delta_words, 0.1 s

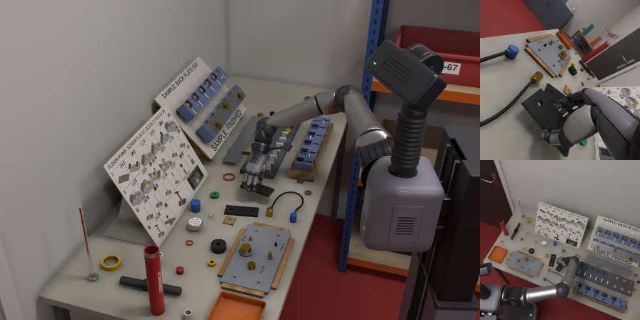R 58 1075 1551, 0 100 0, -45 0 -89, 39, tips 13 11 105, 18 63 105, 3 63 105, -11 61 102. Base. Camera 1126, 0 53 85, 100 0 0

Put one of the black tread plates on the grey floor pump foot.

R right 8 up 20 near 51 tipnear 1 ccw 4 close 15t500515498i500492499m500496499r500498499 B500500500
